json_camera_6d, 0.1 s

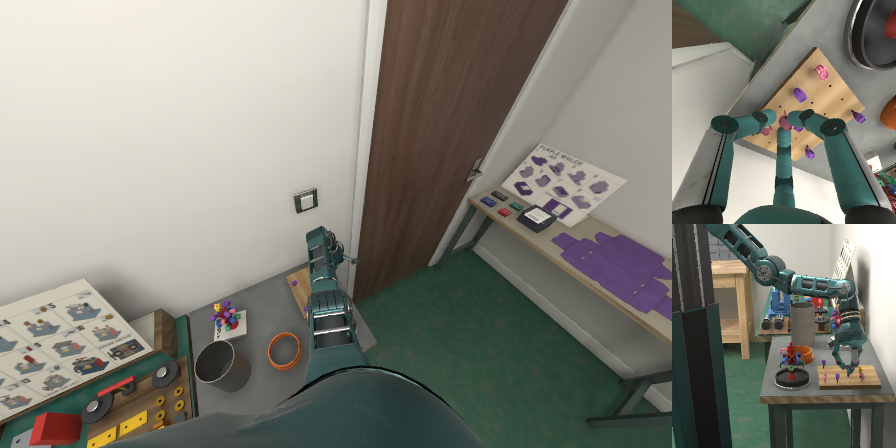R -32 196 912, -13 76 64, -75 35 -56, 15, tips 0 -20 152, 12 7 153, -12 7 153. Base. Head 20 47. Camera 880, 0 -68 -73
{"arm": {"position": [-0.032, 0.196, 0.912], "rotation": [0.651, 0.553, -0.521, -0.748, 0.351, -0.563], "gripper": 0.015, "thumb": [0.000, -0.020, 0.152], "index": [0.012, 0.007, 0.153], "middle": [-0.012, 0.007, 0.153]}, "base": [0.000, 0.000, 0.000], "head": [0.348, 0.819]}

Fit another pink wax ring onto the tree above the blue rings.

{"arm": {"position": [-0.016, 0.203, 0.885], "rotation": [0.620, 0.576, -0.533, -0.750, 0.233, -0.619], "gripper": 0.000, "thumb": [0.000, -0.019, 0.152], "index": [0.007, 0.004, 0.151], "middle": [-0.006, 0.004, 0.151]}, "base": [0.000, 0.000, 0.000], "head": [0.350, 0.820]}
